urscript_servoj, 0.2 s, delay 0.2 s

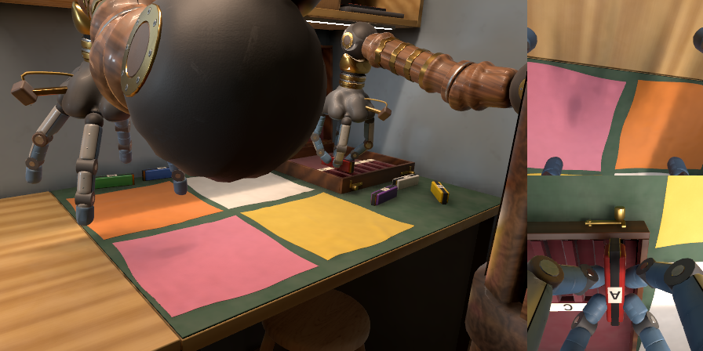R joints -32 4 27 103 -1 -98 -50, 592 -176 76, 13 2 -99, 57 82 9, 28, tips 0 -24 177, 23 1 177, 1 23 177, -23 -1 177. L joints -46 -24 53 125 18 -102 -113, 438 386 128, 14 2 -99, 40 91 8, 195, tips 0 110 179, 110 0 179, 0 -110 179, -110 0 179. Torso joints 550. Base. Camera -223 471 324, 85 -46 -28, -47 -88 3
servoj([-0.5646, 0.0653, 0.4685, 1.7911, -0.0186, -1.7137, -0.8654]) # right
rq_move(219) # right
set_thumb([0.000, -0.024, 0.177]) # right
set_index([0.023, 0.001, 0.177]) # right
set_middle([0.001, 0.023, 0.177]) # right
set_ring([-0.023, -0.001, 0.177]) # right
servoj([-0.7962, -0.4117, 0.9312, 2.1874, 0.3206, -1.7737, -1.9692]) # left
rq_move(0) # left
set_thumb([0.000, 0.110, 0.179]) # left
set_index([0.110, 0.000, 0.179]) # left
set_middle([0.000, -0.110, 0.179]) # left
set_ring([-0.110, 0.000, 0.179]) # left
set_torso([0.550])
set_base([0.000, 0.000, 0.0000])

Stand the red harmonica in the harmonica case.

servoj([-0.5590, 0.0872, 0.4680, 1.7653, -0.0302, -1.7027, -0.8719]) # right
rq_move(239) # right
set_thumb([0.000, -0.017, 0.173]) # right
set_index([0.014, -0.007, 0.172]) # right
set_middle([-0.007, 0.013, 0.172]) # right
set_ring([-0.013, 0.007, 0.172]) # right
set_base([0.000, 0.000, -0.0001])
